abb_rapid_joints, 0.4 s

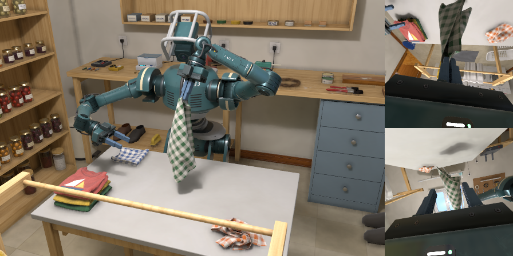R joints 53 62 -53 100 139 -62 -73, 453 -159 973, 1 94 -34, -100 0 -2, 59. L joints 118 40 -70 105 98 -98 51, 442 123 1203, 49 -20 -85, 33 94 -4, 3. Torso joints 329. Base. Camera 1664 582 1661, -86 -30 -41, -32 95 -2
T_ROB_R: MoveAbsJ [53.1,61.9,-53.2,99.6,138.5,-62.4,-73.1], vmax, fine, tool0;
T_ROB_R: g_MoveTo 59.2;
T_ROB_L: MoveAbsJ [117.8,40.1,-69.9,104.8,98.1,-97.7,50.8], vmax, fine, tool0;
T_ROB_L: g_MoveTo 2.9;
Set_torso [329.3];
Set_base [0.0,0.0,0.0];

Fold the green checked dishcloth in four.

T_ROB_L: MoveAbsJ [116.6,41.9,-69.0,104.2,100.1,-96.1,64.3], vmax, fine, tool0;
T_ROB_L: g_MoveTo 5.2;
Set_base [-0.1,-0.1,0.0];
